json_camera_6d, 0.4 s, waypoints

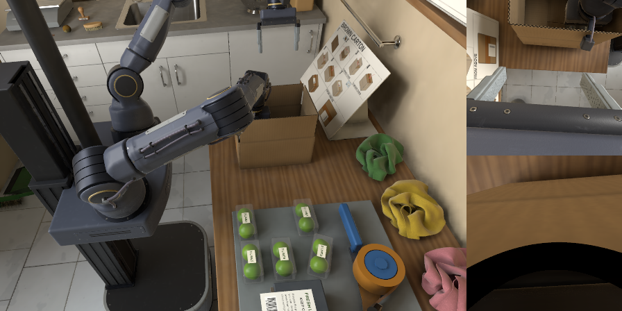R 63 -65 1124, -2 71 70, 100 -5 8, 60. L 152 -363 1064, 6 92 39, -100 8 -2, 110. Base. Camera 1657, -5 -71 -71
{"right": {"position": [0.063, -0.065, 1.124], "rotation": [-0.090, -0.702, 0.706, 0.996, -0.046, 0.082], "gripper": 0.060}, "left": {"position": [0.152, -0.363, 1.064], "rotation": [0.048, 0.385, -0.921, -0.997, 0.078, -0.019], "gripper": 0.110}, "base": [0.000, 0.000, 0.000]}

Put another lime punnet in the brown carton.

{"right": {"position": [0.072, -0.163, 1.007], "rotation": [-0.082, -0.704, 0.705, 0.997, -0.067, 0.049], "gripper": 0.060}, "left": {"position": [0.152, -0.363, 1.064], "rotation": [0.048, 0.386, -0.921, -0.997, 0.078, -0.019], "gripper": 0.110}, "base": [0.000, 0.000, 0.000]}
